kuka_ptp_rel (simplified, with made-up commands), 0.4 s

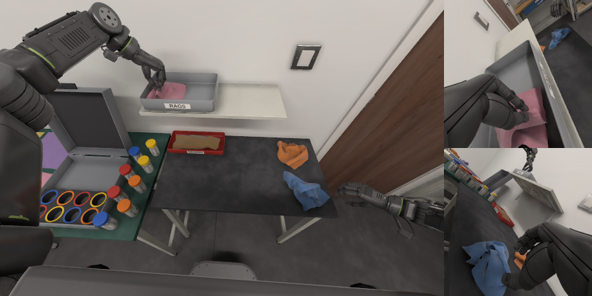R joints 56 76 -113 65 19 64 40, 398 -443 106, 28 41 -87, 48 72 50, 40, tips 13 13 105, 17 66 105, 3 66 105, -11 66 102, -23 68 92. L joints 101 37 -97 49 125 -78 -60, 638 254 399, -2 7 -100, -34 94 7, 0, tips 13 -32 105, 19 -43 106, 2 -39 105, -11 -38 102, -23 -40 92. Torso joints 845. Base. Camera 130 3 709, 63 4 -78, 6 -100 0

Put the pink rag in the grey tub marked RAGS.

R: GRIP(40.2)
L: PTP_REL {A1 -0.86, A2 1.10, A3 0.46, A4 -1.10, A5 -0.13, A6 -0.73, A7 -2.10}
